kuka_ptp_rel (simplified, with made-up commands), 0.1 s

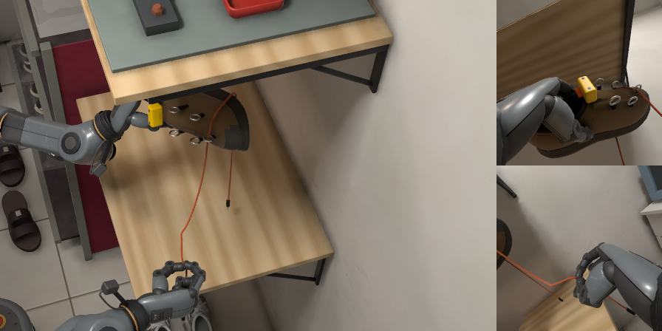R joints -16 54 -11 118 1 -8 130, 562 -273 186, 54 81 -22, 83 -56 -2, 0, tips 17 40 107, 24 49 108, 6 45 63, -14 42 56. L joints 26 13 -37 93 -99 -43 131, 629 -31 357, 95 -30 0, -10 -30 -95, 58, tips 17 -9 124, 27 -81 125, 6 -86 125, -16 -88 121. Torso joints 653. Camera 324 -1005 1558, 25 53 -81, 93 -36 5

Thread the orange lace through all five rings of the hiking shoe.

R: PTP_REL {A1 0.36, A2 2.72, A3 1.45, A4 1.62, A5 2.27, A6 -0.71, A7 1.37}
L: PTP_REL {A1 -0.36, A2 0.75, A3 -0.67, A4 -0.72, A5 -0.74, A6 -0.31, A7 0.91}
L: GRIP(42.7)
